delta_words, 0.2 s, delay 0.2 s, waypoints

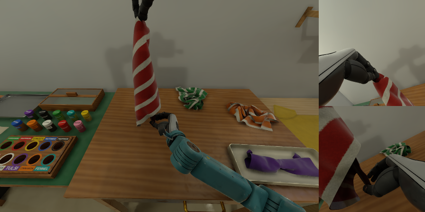R -18 386 339, -75 41 52, 57 0 82, 19, tips 15 28 124, 21 63 125, 4 63 125. L -43 27 370, -21 82 53, 30 57 -77, 0, tips 12 -47 123, 21 -43 123, 5 -53 126. Base. Head 0 42. Camera 1309, 0 67 74, 100 0 0

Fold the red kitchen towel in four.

R right 0 close 12t500507500i500494500m500494500 L right 0 cw 1t507474487i497516491m500512494 B500500500 E500502
